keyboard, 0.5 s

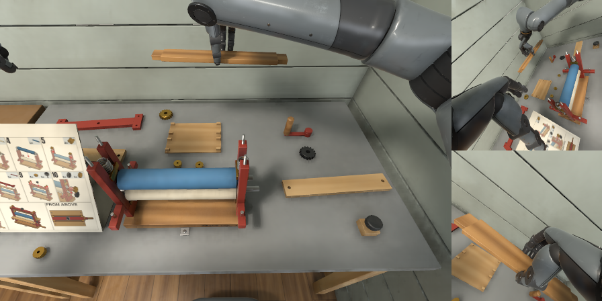R -20 252 516, 0 100 0, 2 0 100, 36, tips 16 17 123, 26 69 124, 6 70 124, -15 69 121. L -349 156 243, 1 100 1, -57 1 -82, 96, tips 17 13 122, 29 -106 123, 6 -107 125, -18 -107 121. Base. Head 0 50. Camera 600, 0 77 64, 100 0 0

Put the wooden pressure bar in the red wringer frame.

R> a45 r3 s103 q1 x15
